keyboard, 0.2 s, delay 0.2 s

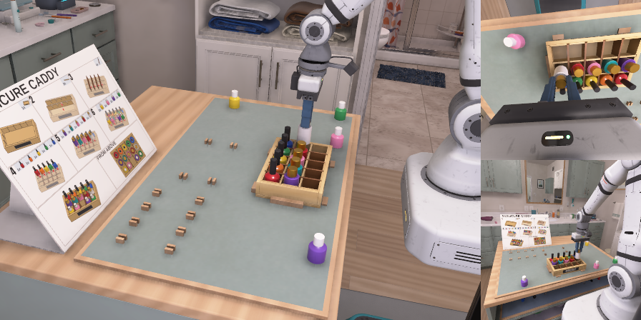R 180 480 1043, 0 100 0, -26 0 -97, 21. Base. Camera 601, 2 50 87, 100 -4 0

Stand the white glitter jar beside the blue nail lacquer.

> f12 x21
